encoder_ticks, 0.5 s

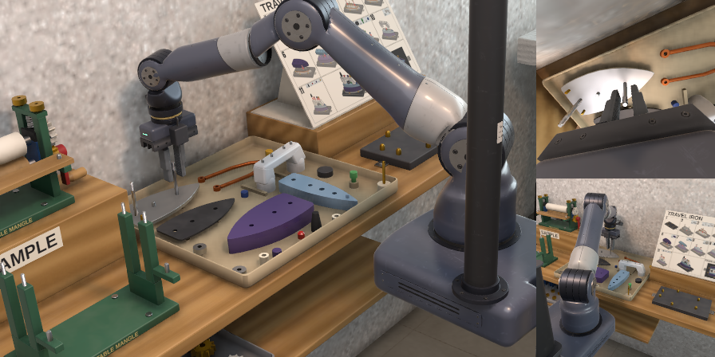R joints -23 60 45 0 75 23, 630 240 72, 0 -1 -100, 0 -100 1, 22. Torso joints 512. Base. Camera -758 1189 850, 68 -59 -44, -68 -73 -8
1787,2732,2562,2043,2897,2310,22,512,0,0,2048

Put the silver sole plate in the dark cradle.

1788,2733,2561,2046,2897,2309,0,512,0,0,2048
